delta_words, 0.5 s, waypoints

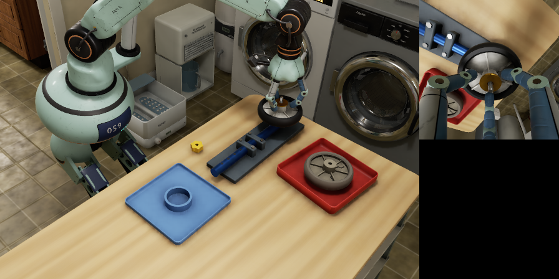R 217 748 1048, 0 100 0, 68 0 74, 46, tips 0 -31 146, 28 16 146, -26 16 146. Camera 861, 2 65 76, 100 -3 0

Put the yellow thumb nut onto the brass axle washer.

R left 2 up 24 near 1 tipaway 0 open 4t500498501i501500500m498500501
